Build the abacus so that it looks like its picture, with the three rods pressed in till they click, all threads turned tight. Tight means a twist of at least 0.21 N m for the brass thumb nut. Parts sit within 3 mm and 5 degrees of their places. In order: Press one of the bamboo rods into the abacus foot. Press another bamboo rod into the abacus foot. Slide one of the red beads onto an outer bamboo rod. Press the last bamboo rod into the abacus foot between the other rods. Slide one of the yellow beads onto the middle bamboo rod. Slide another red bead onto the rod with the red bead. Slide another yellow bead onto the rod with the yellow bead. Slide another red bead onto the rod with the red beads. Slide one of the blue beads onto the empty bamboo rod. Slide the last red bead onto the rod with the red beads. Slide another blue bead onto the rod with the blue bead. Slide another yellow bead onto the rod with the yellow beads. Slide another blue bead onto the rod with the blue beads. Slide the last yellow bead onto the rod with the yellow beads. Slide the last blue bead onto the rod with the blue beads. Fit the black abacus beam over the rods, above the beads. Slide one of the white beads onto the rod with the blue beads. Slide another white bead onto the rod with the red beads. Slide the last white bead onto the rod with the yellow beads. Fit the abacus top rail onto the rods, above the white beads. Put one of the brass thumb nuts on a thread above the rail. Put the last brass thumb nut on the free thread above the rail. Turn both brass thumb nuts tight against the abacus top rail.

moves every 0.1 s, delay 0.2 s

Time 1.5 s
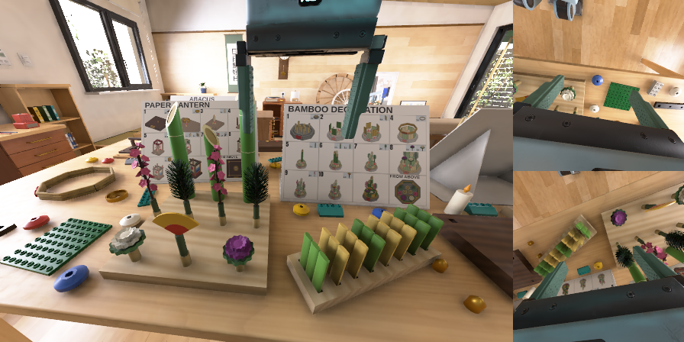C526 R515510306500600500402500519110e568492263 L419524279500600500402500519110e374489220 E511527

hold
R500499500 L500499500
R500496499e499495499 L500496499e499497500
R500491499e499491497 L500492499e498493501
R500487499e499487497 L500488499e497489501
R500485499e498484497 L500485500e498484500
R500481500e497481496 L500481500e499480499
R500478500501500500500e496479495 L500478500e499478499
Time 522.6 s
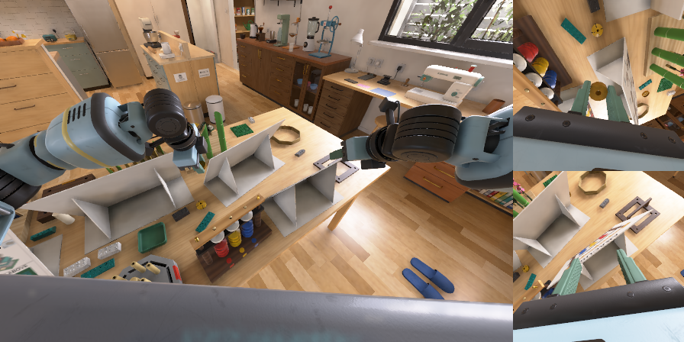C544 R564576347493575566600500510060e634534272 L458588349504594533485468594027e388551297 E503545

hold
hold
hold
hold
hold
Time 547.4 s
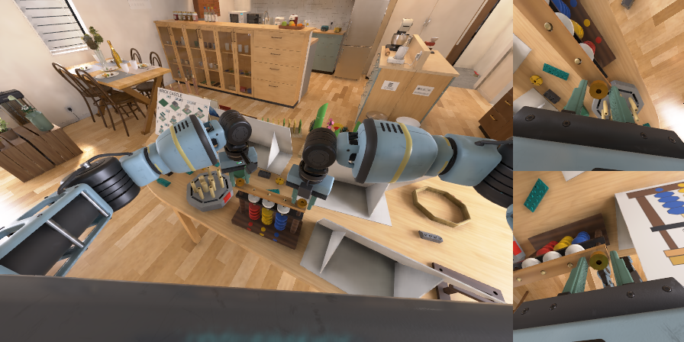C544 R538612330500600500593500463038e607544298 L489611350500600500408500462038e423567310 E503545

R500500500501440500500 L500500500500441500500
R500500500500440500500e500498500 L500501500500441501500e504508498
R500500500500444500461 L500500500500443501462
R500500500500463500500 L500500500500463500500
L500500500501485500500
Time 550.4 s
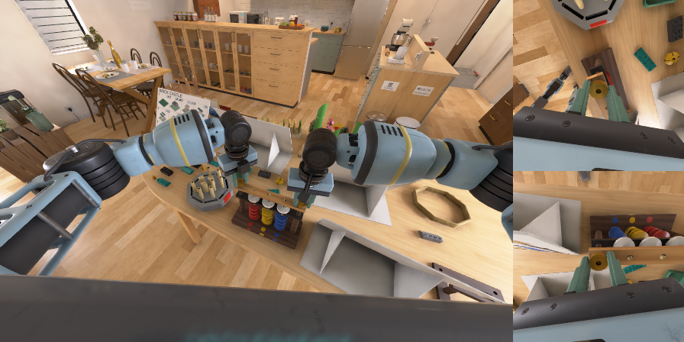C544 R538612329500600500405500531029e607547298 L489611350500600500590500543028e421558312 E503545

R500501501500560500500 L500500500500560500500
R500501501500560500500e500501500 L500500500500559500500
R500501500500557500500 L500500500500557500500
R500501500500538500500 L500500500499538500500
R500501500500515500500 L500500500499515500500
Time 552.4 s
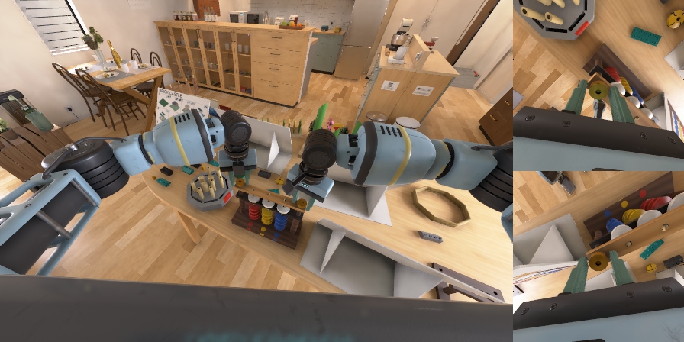C544 R538612330500600500415500552038e607547298 L489612350500600500598500521038e421557312 E503545

R500500500500441500500e499497500 L500500500500441501500
R500500500500440500500 L500500500500440500500
R500500500500441500500 L500500500500441500500
R500501500500441500500e500498501 L500501500500441501500
R500500500500440500500 L501500500500440501500
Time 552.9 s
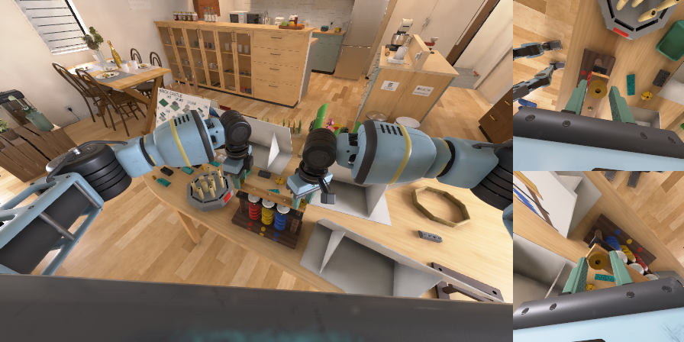C544 R538612330500600500415500447038e607546298 L489612351501600500524500597038e421559312 E503545

R500500500500440500500 L500500500500440500500e500504499
R500500500500440500500 L500500500501440500500
R500500500501441500500e499496500 L500500500501441500500
R500501500500441500500 L500501499500441500500
R500499500500441500500 L499500500500441500500
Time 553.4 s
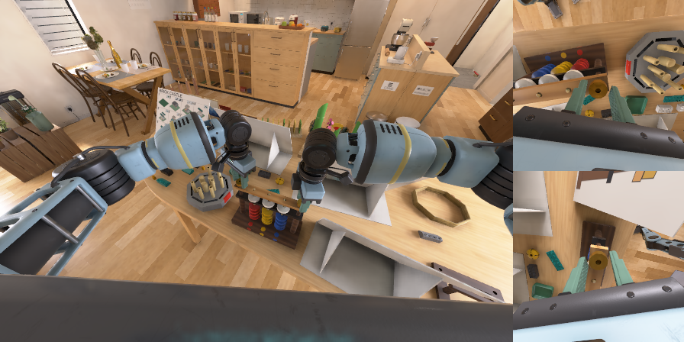C544 R538612330500600500509500400038e607545299 L489612351500600500424500565038e422562311 E503545

R500500500500440500500 L500501500500440500500
R500500500500440500500e500497501 L500500500500440500500e502506499
R500500500500441500500 L500500500500441500500
R500500500500440500500 L500500500500441500500
R500500500500440500500e500498500 L500500499500440500500
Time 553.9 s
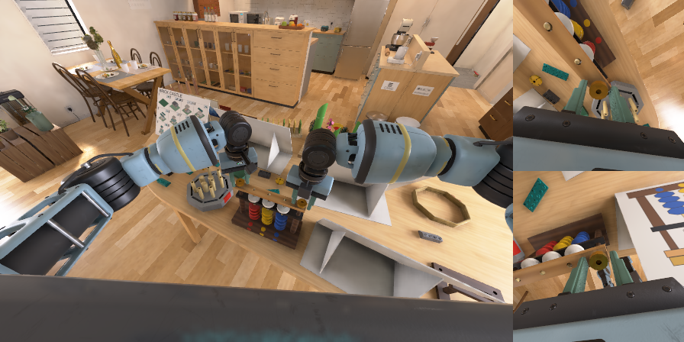C544 R538612330500600500593500463038e607544299 L489612350500600500408500461038e423567310 E503545

R500500500500441500500 L500500500500440501500
R500500500500440500500 L500500500500440501500e504508498
R500500500500443501462 L500501500501443500462
R500500500500462501500 L500500500501463500500
R500500500500485500500 L500500500500486500500
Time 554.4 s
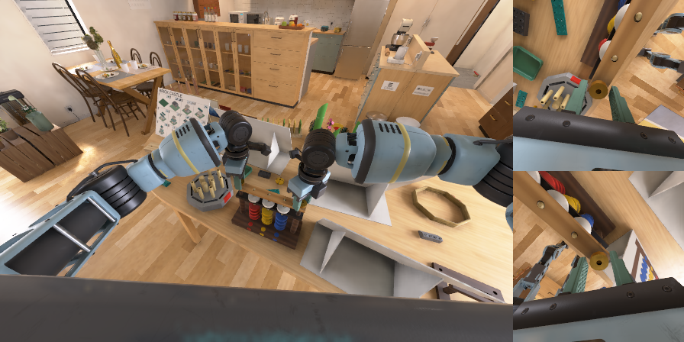C544 R538612330500600500574500567038e606544299 L489612350500600500493500400036e425571309 E503545

hold
R500500500500503500500 L500500500500503500500
R500500500500523500500e500497500 L500500500500522500500
R500500500500545500500 L500500500500545500500
R500500500500557500500 L500500500500557500500e496488504
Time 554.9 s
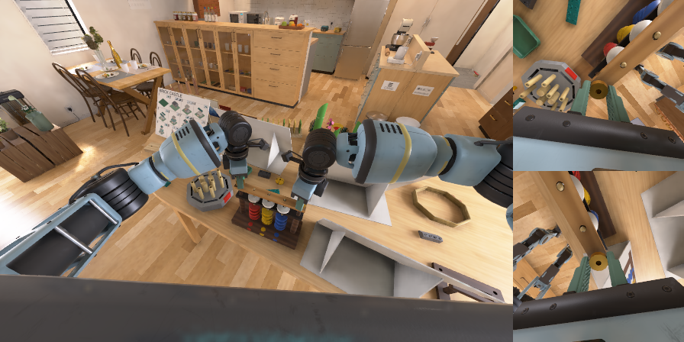C544 R538612330500600500561500579028e607544299 L489612350500600500510500401028e425573309 E503545

R500500500500559500500 L500500500500559500500
R500500500500560500500e500500500 L500500500499559500500
R499500500500559500500 L500500500499559500500
R499500500500560500500 L500500500500560500500
R499500500500560500500e500500500 L500500500499560500500
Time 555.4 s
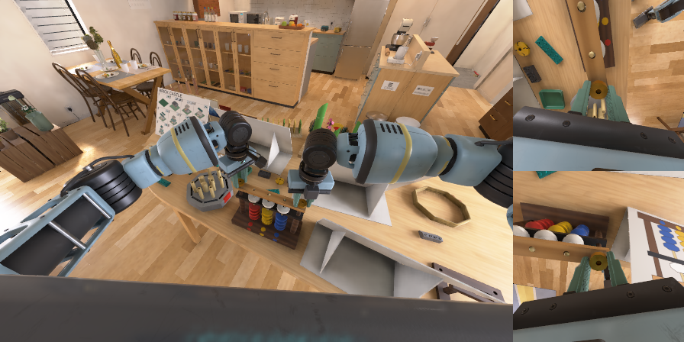C544 R538612330500600500599500485028e607544298 L489612350500600500419500441027e423568310 E503545

R499500500500560500500 L500500500499560500500
R499500500500559500500 L500500500500559500500e498490502
R499500500500560500500 L500500500500560500500
R499500500500560500500e500500501 L500500500499560500500
R499500500500559500500 L500500500499559500500
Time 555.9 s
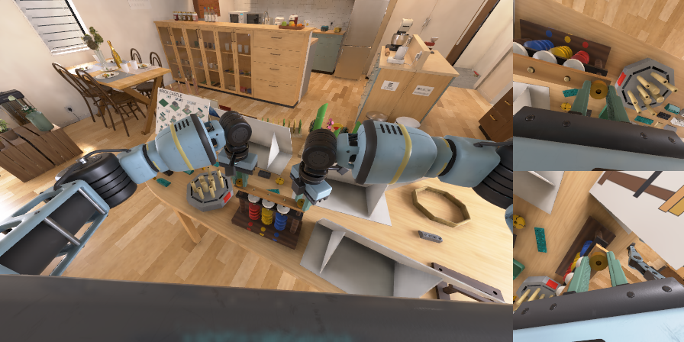C544 R538612330500600500531500405028e607545298 L489612350500600501411500546027e422564311 E503545

R499500500500559500500 L500500500499560500500
R499500500500560501500e500501499 L500500500499560500500e499491501
R499500501500560501500 L500499500499559500500
R499500501500560500500 L500499500499559500500
R499500501500560500500e499501500 L500500500499560500500
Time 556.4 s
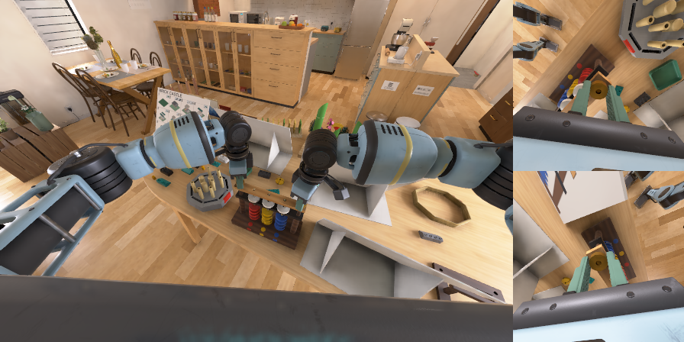C544 R538612329500600500429500429028e607545298 L489612350500600500502500600027e421561312 E503545

R499500501500559500500 L500500500499560500500
R499500501500560500500 L500499500499560500500
R499500501500560500500e501501500 L500500500500559500500e499493502
R499500500501560500500 L500500500500560500500
R499500500501559500500 L500500500500560500500
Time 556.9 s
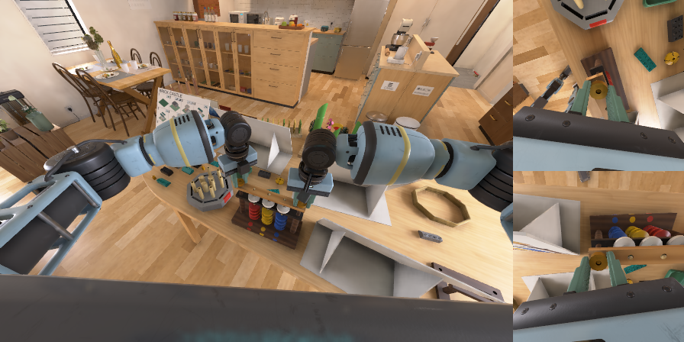C544 R538612330500600499405500532028e607547298 L489612350500600500590500543027e421558312 E503545

R500500501500559500500e500502500 L500499501500560500500
R500500501500560501500 L500499501500559500500
R500500500500557500500 L500499501500556500500
R500500500500538500500e500500499 L500499500500538500500
R500500500500515500500 L500499500500515500500
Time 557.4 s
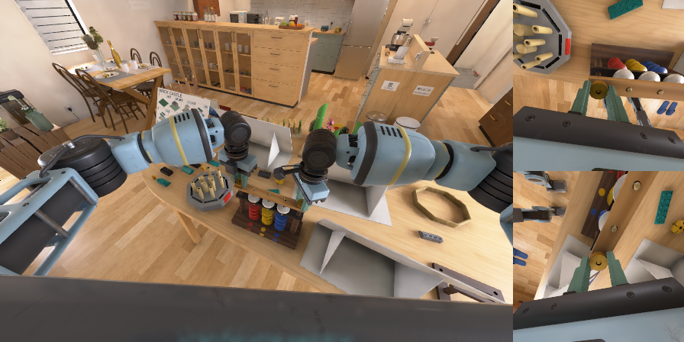C544 R538612329500600500486500599028e607548298 L489612350500600500579500439027e421556312 E503545

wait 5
L500498500
hold
hold
R500500500500500500510 L500498500500500500511
hold
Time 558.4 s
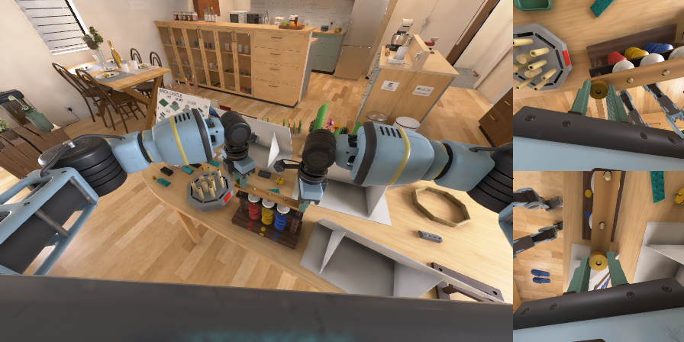C544 R538613330500600500509500600028e607548298 L489612350501600500563500422027e421555312 E503545

hold
hold
R500500500500489500500 L500501500500489501500
R500499500500466500500 L500500500500466501500e501499501
R500499500500448500500 L501499500500448500500
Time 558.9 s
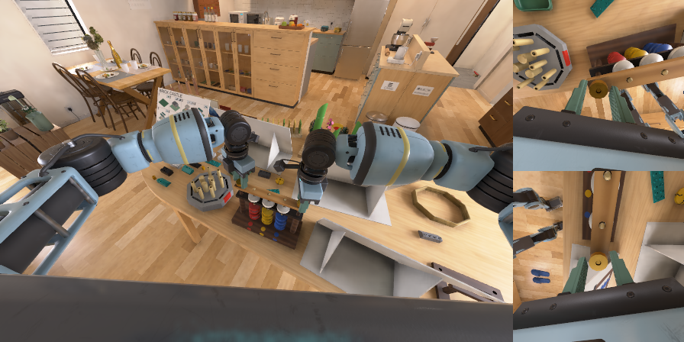C544 R538613330500600500507500600038e607548298 L489612351500600500565500424038e421555313 E503545

R500500500500441500500e500497500 L500499500500442500500
R500499500500440500500 L500499500500441500500
R500499500500440500500 L500500500500440500500
R500501499500441500500e500498501 L500501499500440500500e500503500
R500500500500441500500 L501500500501440500500
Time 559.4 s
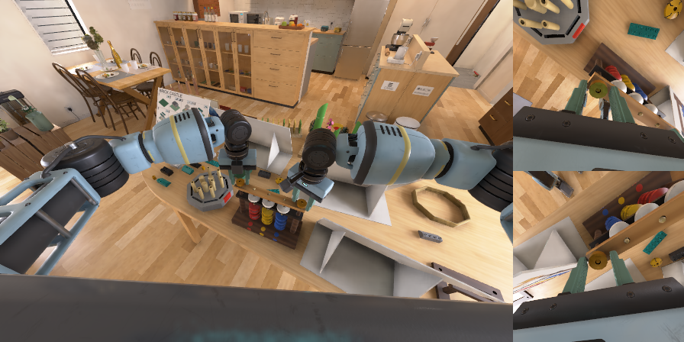C544 R538612330500600500421500562038e607547298 L489611351500600500599500510038e421556313 E503545

R500499500500440500500 L500499500501441500500
R500500500500440500500e500497500 L500500500500440500500
R500501500500440500500 L500500500499440500500
R500500500500441500500 L500500500500441500500
R500500500500441500500e499497501 L500500500500441501500e501503500
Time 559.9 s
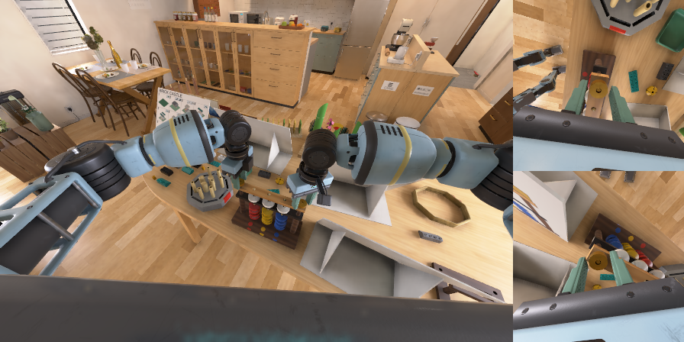C544 R538612330500600500410500457038e607546298 L489611350501600500535500594038e421559312 E503545

R500500500500441500500 L500500500500441501500
R500499500500440500500 L500500500500440500500
R500500500500440500500 L500501500500440500500
R500500500500441500500e499497500 L500500500500441500500e501505499
R500500500500441500500 L500500500500441500500
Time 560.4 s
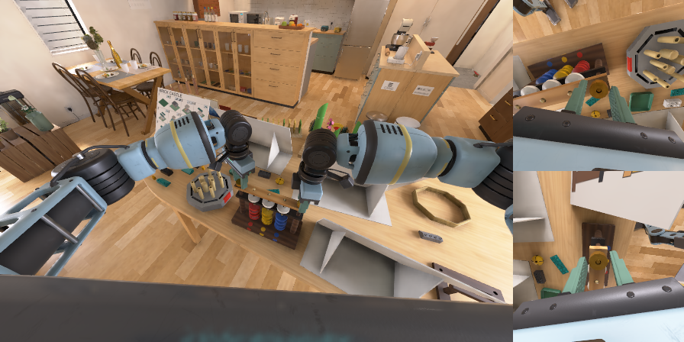C544 R538612329500600500498500400038e607545298 L489611350500600500431500573038e422562311 E503545

R500499501501441500500 L500499500501441500500
R500501500500441500500e500498500 L500501500500441500500
R500500500500440500500 L500500500500440500500
R500500500500440500500 L500500500500440500500e502506499
R500500500500440500500 L500501499500440501500
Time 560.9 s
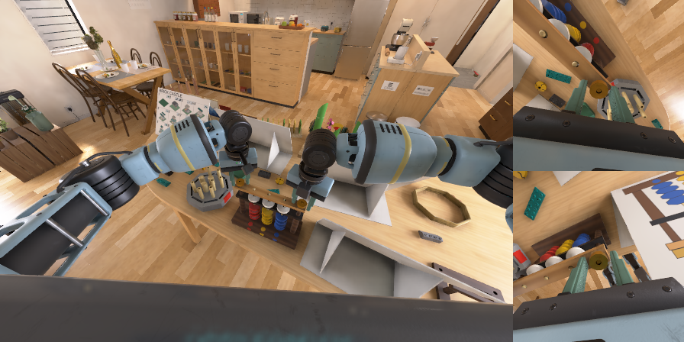C544 R538612330500600500588500453038e607545299 L489611351500600500404500472038e423566311 E503545

R500500500500440500500e500497500 L500500500500440501500
R500499500500440500500 L501499500501441500500
R500499500500440500500 L500500500501441500500
R500501500500452500493e501499500 L500501500500452500493
R500500500500475501500 L500501500500474500500
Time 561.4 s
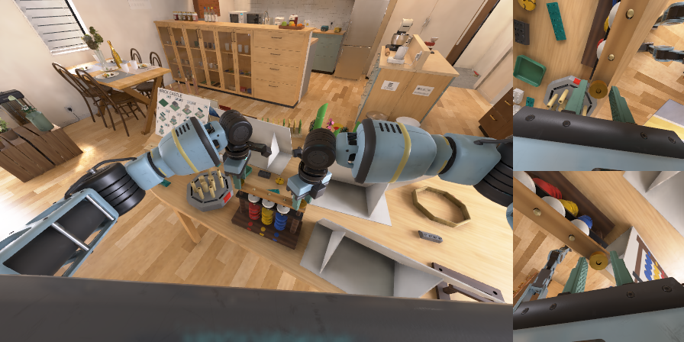C544 R538612330500600500581500559038e606544299 L489611350500600500482500402038e425570310 E503545

R500500500500493501493 L500500500500492500493
R500500500500499500500
R500500500500500500493
hold
R500500500500512500493 L500499499500512500493
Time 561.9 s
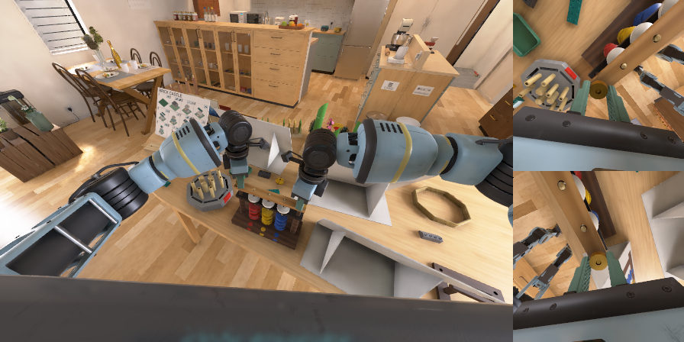C544 R538612329500600500557500582027e607543298 L489611350500600500517500401029e425573309 E503545

R500500500500534500500 L500499499500535500500e496491502
R500500500500552500500 L500499500500553500500
R500500500500558500500e499500500 L500499500500559500500
R500500500500560500500 L500499500500559500500
R500500500500560500500 L500499500500559500500
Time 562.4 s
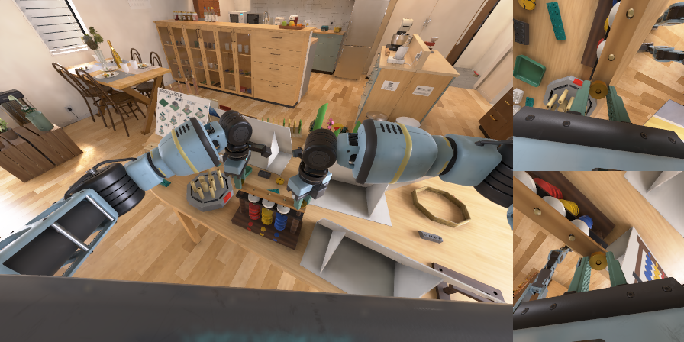C544 R538612330500600500592500540027e607544298 L489611350500600500462500408028e424570310 E503545

R500500500500560500500e499500501 L500499500499560500500e497490503
R499500500500560500500 L500499500499560500500
R499500500500559500500 L500499500500559500500
R499500500500560500500e499501500 L500499501500560500500
R499500500500560500500 L501499501500560500500
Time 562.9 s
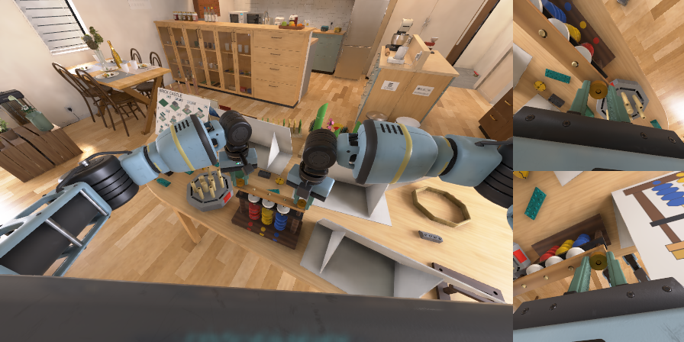C544 R538612330500600500576500436027e607544298 L489611350500600500400500493028e423566311 E503545

R499500500500560500500 L501499501500560500500e499490502
R499500500500560500500e500500501 L501499500500560500500
R499500500500559501500 L501499500500560500500
R499500500500559501500 L501499500499560500500
R499500500500560501500e499501500 L501499500499560500500
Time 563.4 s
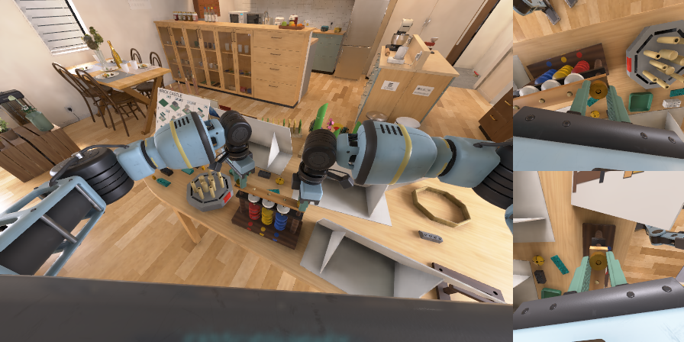C544 R538612329500600500476500403027e607545298 L489611350500600500449500586028e422561311 E503545

R499500500500560501500 L501499500500560499500
R499500501500559500500 L501499499500559499500
R499500501500560500500e500502500 L501499499499560500500e500492501
R499500501500560501500 L501499499499560500500
R500500501501560500500 L501499499499560500500
